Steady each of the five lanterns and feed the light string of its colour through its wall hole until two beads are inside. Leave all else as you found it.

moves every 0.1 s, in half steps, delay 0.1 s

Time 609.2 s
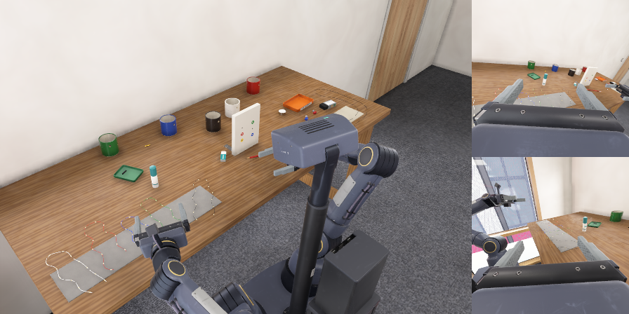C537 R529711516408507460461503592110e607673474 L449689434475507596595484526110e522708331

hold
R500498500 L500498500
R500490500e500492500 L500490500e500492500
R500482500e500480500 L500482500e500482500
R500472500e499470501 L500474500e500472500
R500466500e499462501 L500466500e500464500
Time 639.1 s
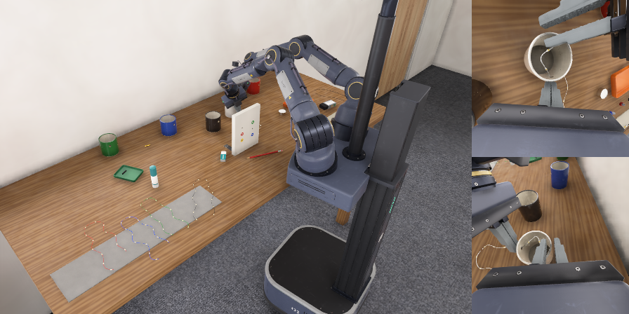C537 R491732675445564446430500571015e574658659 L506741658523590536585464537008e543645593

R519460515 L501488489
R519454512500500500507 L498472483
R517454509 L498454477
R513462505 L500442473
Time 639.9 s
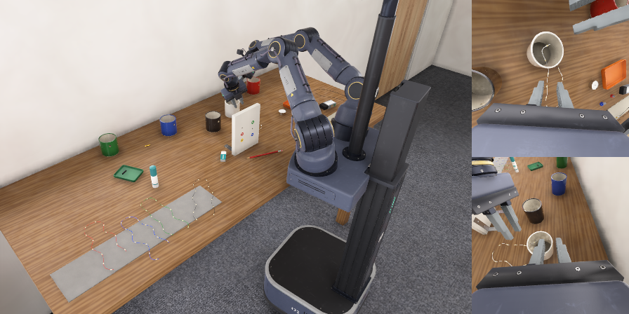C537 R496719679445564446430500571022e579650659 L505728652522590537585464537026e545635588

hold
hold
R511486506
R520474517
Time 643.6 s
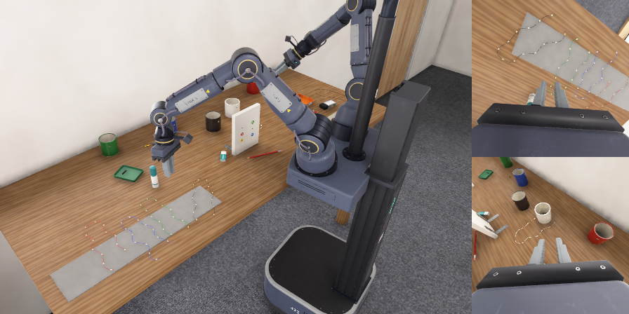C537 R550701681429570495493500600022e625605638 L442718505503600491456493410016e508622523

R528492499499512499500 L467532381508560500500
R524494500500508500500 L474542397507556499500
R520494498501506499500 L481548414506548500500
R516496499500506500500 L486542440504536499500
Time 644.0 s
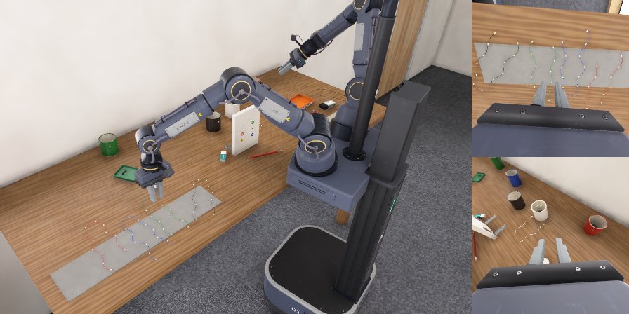C537 R555699681429570501501500600022e630603634 L436723483501600496426498433016e501632507

R513498499500504500500 L492528461503524500500
L497512481501512501500
L502502493
R503498500
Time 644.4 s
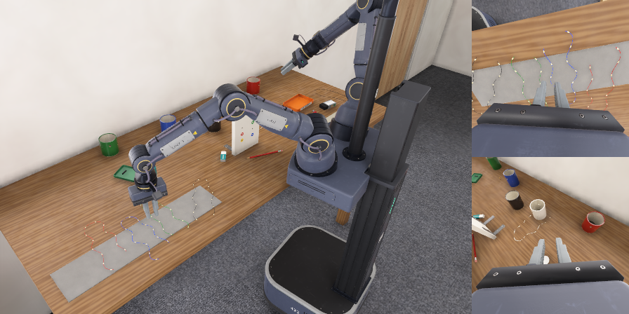C537 R557699680429570504505500600022e632603633 L433731471501600499412500452016e498639500

L503498500500500500500
hold
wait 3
L504496502
R504500502 L504496504
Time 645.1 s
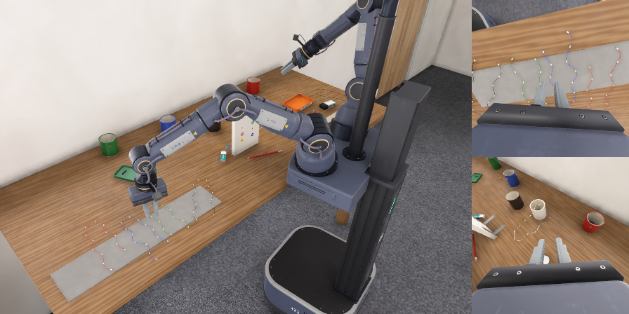C537 R557699680429571504505500600022e633603633 L433731471501600499412500453016e498639499

R506500503
L504498502
hold
hold
L501516499
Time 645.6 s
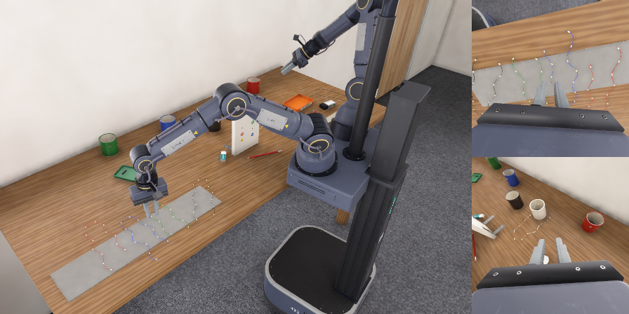C537 R558699681429570503505500600022e632603633 L433731472501600499412500452016e498639500

L503536497500502500500
L503562494
L503574492500502500500
L503568494
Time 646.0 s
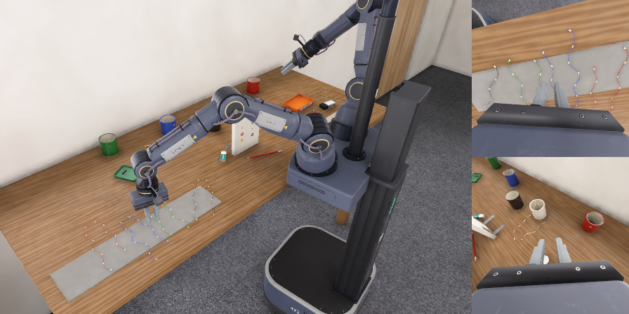C537 R558699681429570504505500600022e632603633 L433738471501600499412500453016e496643499

L501546499
L503522500
L503506500
hold
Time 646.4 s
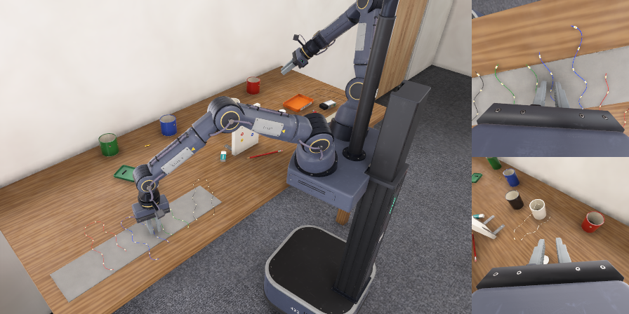C537 R558699681429571504505500600022e632603633 L433749470501600499411501454016e494649498

hold
L503500500
L504502496
L505506493
L504508496
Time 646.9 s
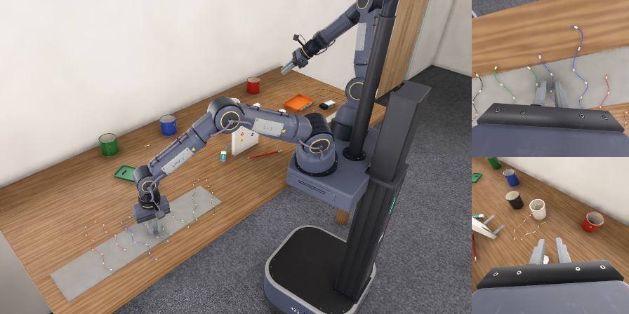C537 R558699681429570504505500600022e632603633 L433750470501600499411500454016e494649498

L503508500
L503508500
L503498500
hold
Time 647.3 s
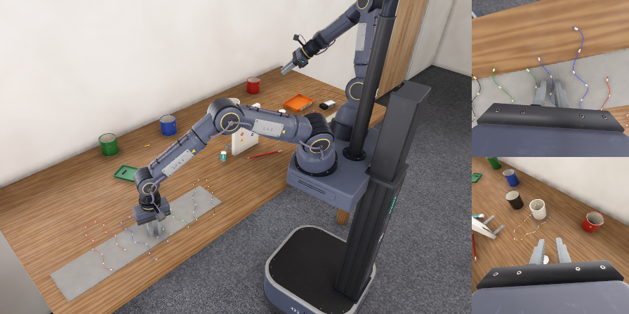C537 R558699681429570504505500600022e632603633 L434751469501600499411500454016e493650497

hold
hold
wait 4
L503500500499500501484
hold
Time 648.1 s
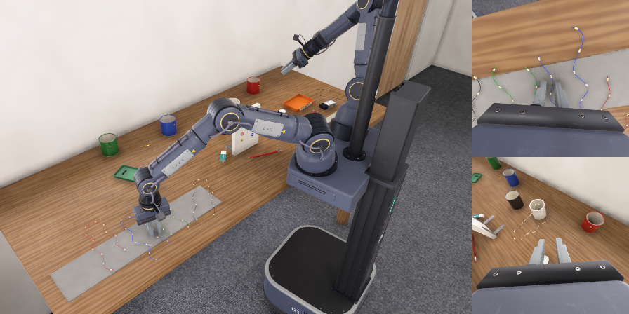C537 R558699681429571504505500600022e632603633 L434751470501600499411500454016e493650497

hold
hold
hold
hold
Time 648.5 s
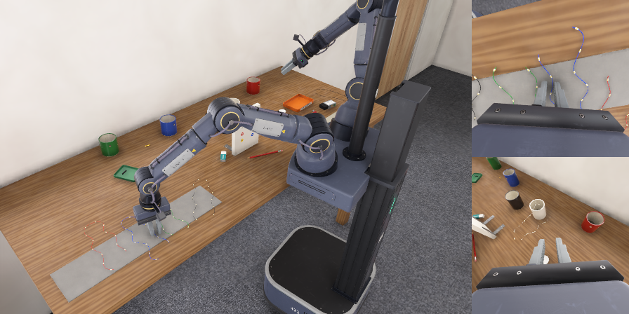C537 R558699681429570504505500600022e632603633 L434751470501600499411500454006e494649497

hold
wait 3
R499500499500498500500 L501482499
R493500498 L501458499
R489500499500496500500 L500422500
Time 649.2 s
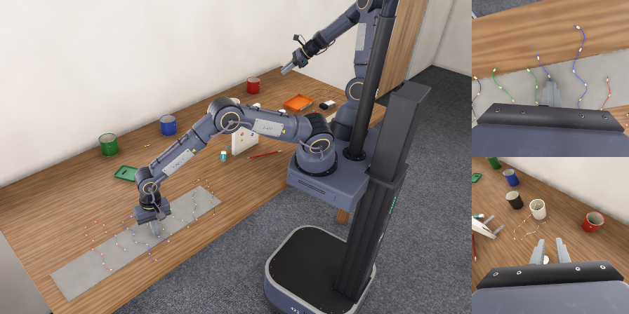C537 R557699681429571503504500600022e632603633 L434750469501600499411500454000e494649497

R486500499500494500500 L503396503
R479500498500492500500 L507376507500494500500
R475502496500492500500 L513372518499486501500
R469502496500490500500 L522372536496468504500
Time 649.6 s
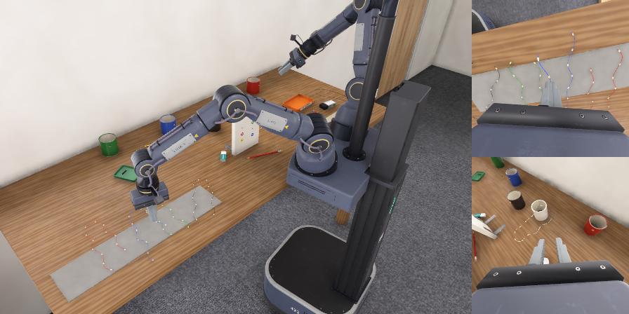C537 R554699680429571500500500600022e629603635 L434731470500600499412500453000e499638499

R466502496500488500500 L534380553493452504500
R462502497500488500500 L542386564493442504500
R459504497500486500500 L545394570491438505500
R455504495500484500500 L549402577490436504500
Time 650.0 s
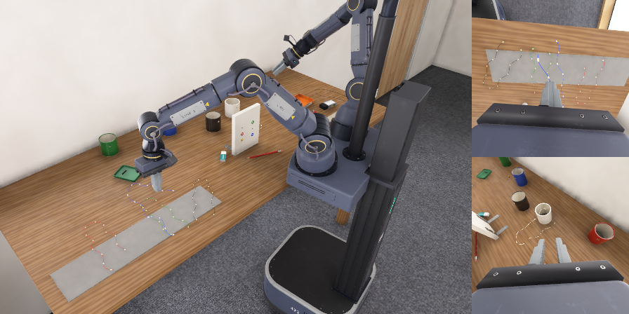C537 R546700680430571495492500600022e623605637 L440705480498600494430494428000e511620507

R452504495501484499500 L554408586490432504500
R454504494501486499500 L559420592490432501500
R452502492500484500500 L563430599490432501500
R451502493500484500500 L567444607489432499500
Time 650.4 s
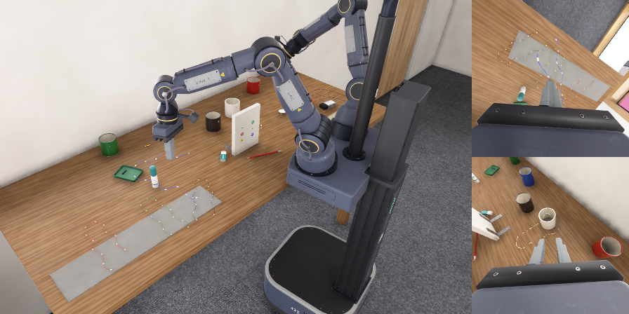C537 R536701679432572487481500598022e615608640 L450687497500599486471487405000e526608514

R452504495500484500500 L568456608487434498500e537480531
R452504495500484500500 L572464615489434497500e528486537
R453504496501486499500 L574470617490436495500
R452502495501484499500 L574474620492434494500
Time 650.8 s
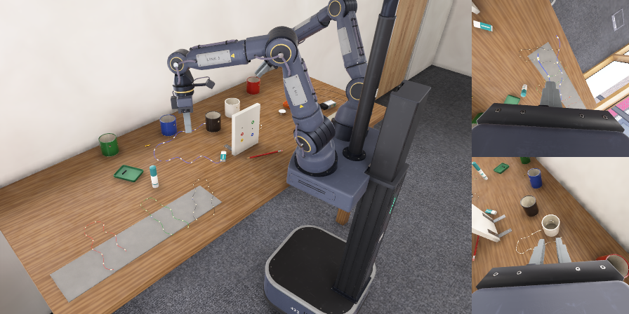C537 R526702678434572479470500595022e607612643 L464677519508598480517478404000e535603519

R452502492500484500500 L572480618490436492500
R452502492500484500500 L573484622492436491500
R454504494500486500500 L572488624492436491500
R451502493501484499500 L572490627493434490500
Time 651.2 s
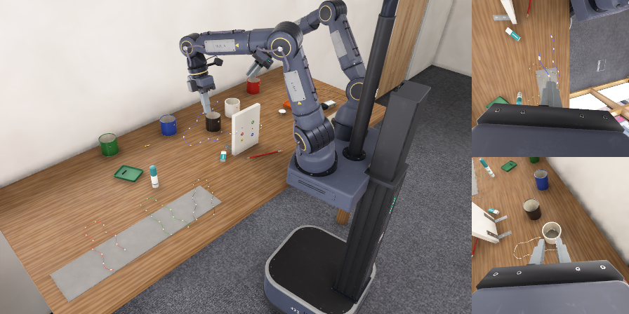C537 R515703677437573472459500591022e598617646 L478672544522595480556471423000e538602527

R452502495501484499500 L570496625495436488500
R454502494501484501500 L569498626498436489500
R454504494500486500500 L569500629498436489500
R456504494500486500500 L567502628498436489500e516510559
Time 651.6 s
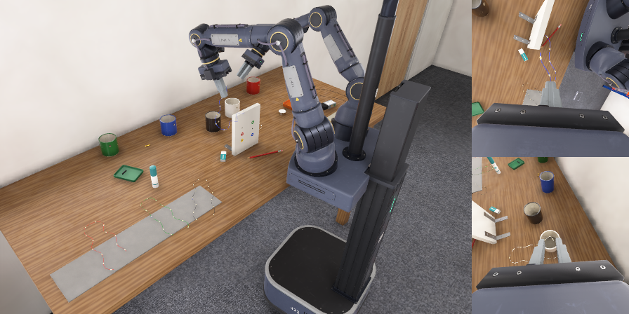C537 R505704675442573465449500586022e589624648 L493671570536593489583463458000e539603538

R456502494500486500500 L566504632498434489500
R461502495501488501500 L563508632501434489500
R463502495501488499500 L562512633503436489500
R471500494501490499500 L555518629503436489500
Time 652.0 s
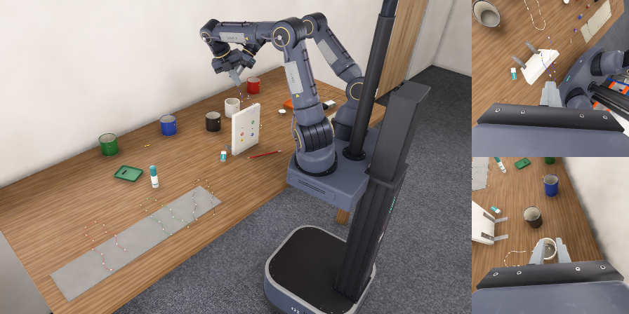C537 R495705675446574460440500580022e582632649 L506672597544589506590456499000e544605548

R475500496500492500500 L553526630503434489500
R479500498501494501500 L547536620505438490500
R483502496501494501500 L538540601507446493500
R487500495500494500500 L525536575506460495500
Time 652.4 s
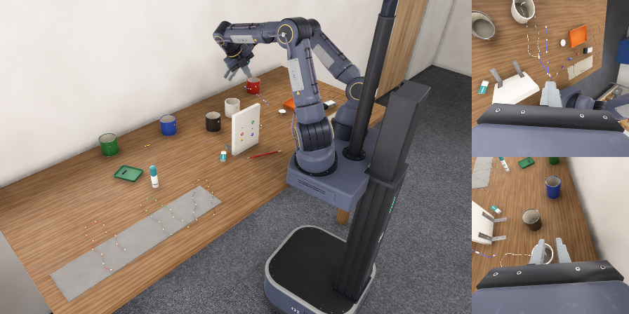C537 R490705674449574457435500576022e577638650 L517677623544586527578449537000e549607556

R492498497 L516524547506474497500
L507514523504486499500
R500498497
hold
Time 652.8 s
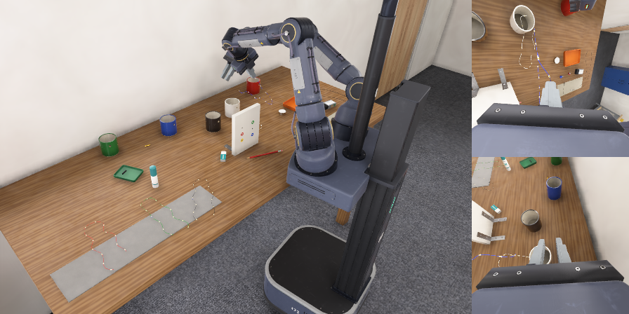C537 R487705674450574455433500575022e575642650 L521683635539584538567446551000e552608560

hold
hold
hold
hold
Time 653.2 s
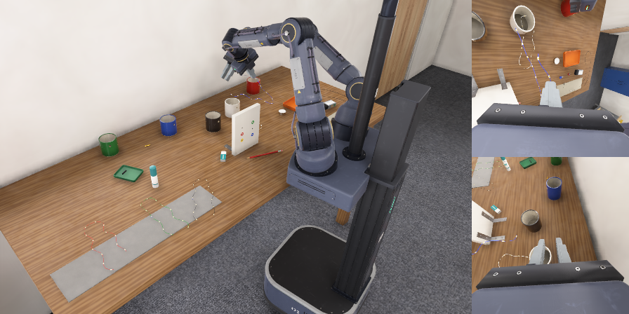C537 R487705674450574456433500575022e575642650 L521683635539584539567445551000e552608560

R502498496 L500500497
hold
hold
hold
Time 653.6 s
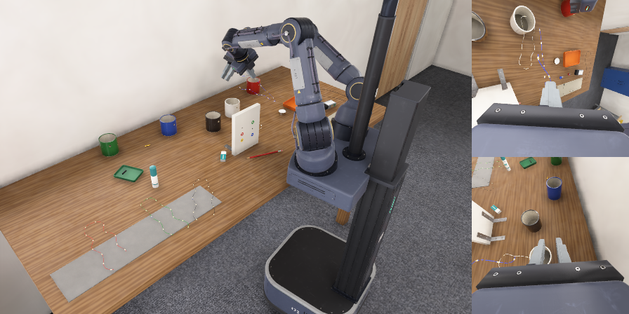C537 R487705674450574456434500575022e575641650 L521683635539584539567445551000e552608560

hold
hold
hold
hold
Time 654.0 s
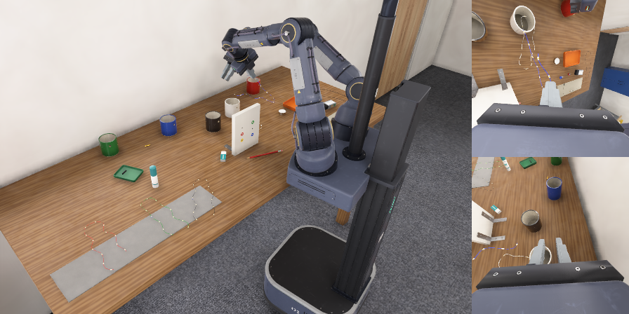C537 R487705674450574456433500575022e575641650 L521683635539584539567445551000e552608560

hold
hold
hold
hold
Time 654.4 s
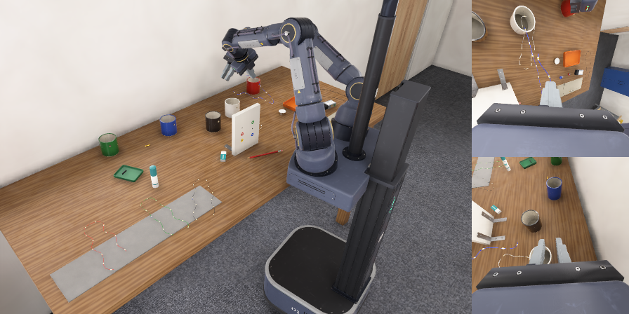C537 R487705674450574456433500575022e575641650 L521683635539584539567445551000e552608560

hold
hold
B502505500
B507515500
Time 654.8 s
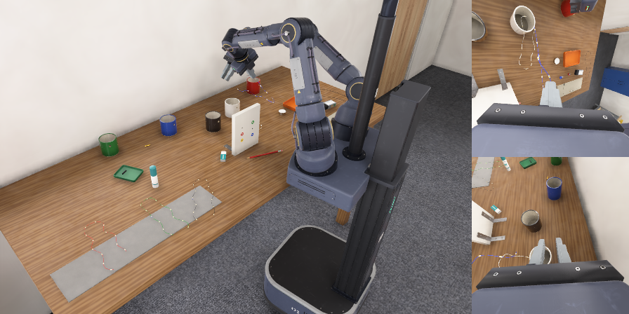C537 R487705674450574456433500575022e575641650 L521683635539584539567445551000e552608560

L497498494 B513527500
B518538500
B522547500
B525554500
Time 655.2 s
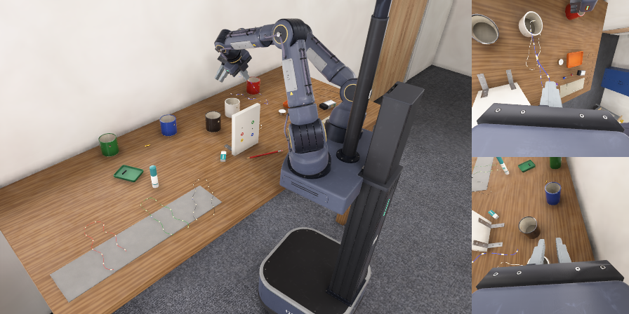C537 R478705669450574455433500575022e565642645 L511683630539584539567446551000e542608555

B527558500
B529561500
R499498496 B528559500
B527557500
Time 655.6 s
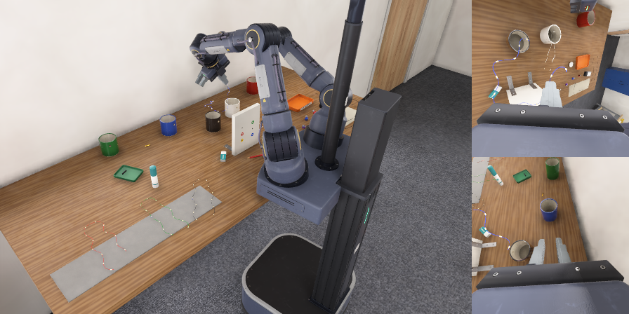C537 R455705657450574456434500575022e542642634 L488683618539584539567445551000e519608543

B523550500
B520543500
B515533500
B510521500
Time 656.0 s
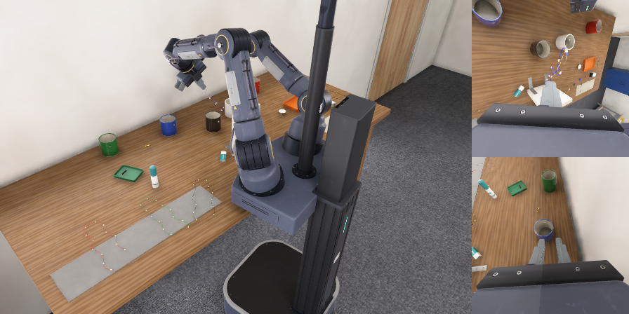C537 R433705646450574456434500575022e521641622 L466683606539583539567445551000e498608532

B505510500
hold
hold
hold
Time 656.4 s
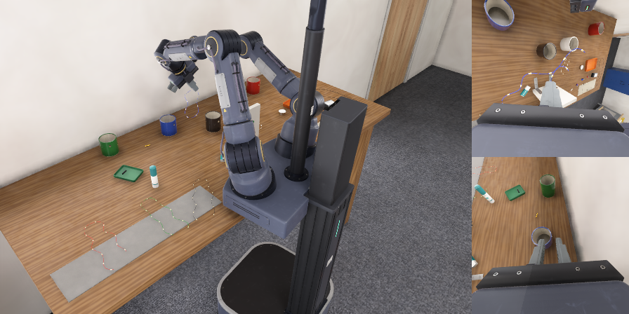C537 R428705643450574456434500575022e515641620 L461683604539583539567445551000e492608529

hold
hold
hold
hold
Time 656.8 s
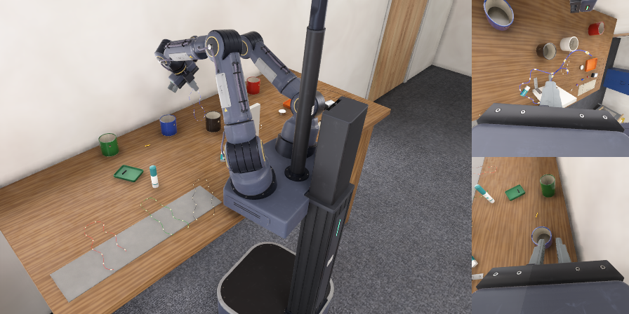C537 R428705643450574456433500575022e515641620 L461683604539584539567445551000e492608529

hold
hold
hold
hold
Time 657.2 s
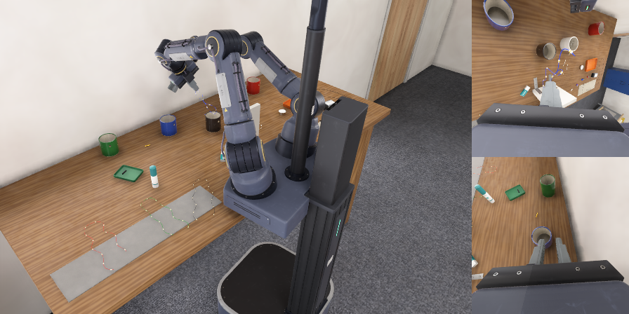C537 R428705643450574456434500575022e515641620 L461683604539584539567445551000e492608529

hold
hold
hold
hold
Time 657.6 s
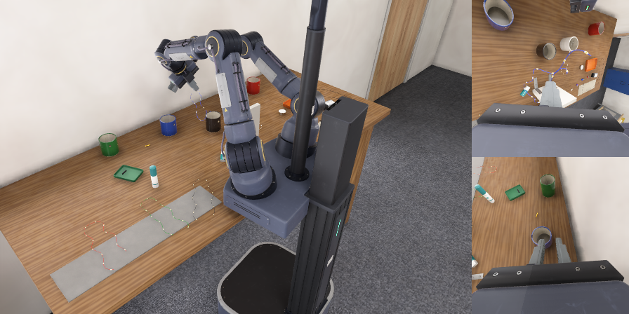C537 R428705643450574456434500575022e515641620 L461683604539584539567445551000e492608529

hold
hold
hold
hold
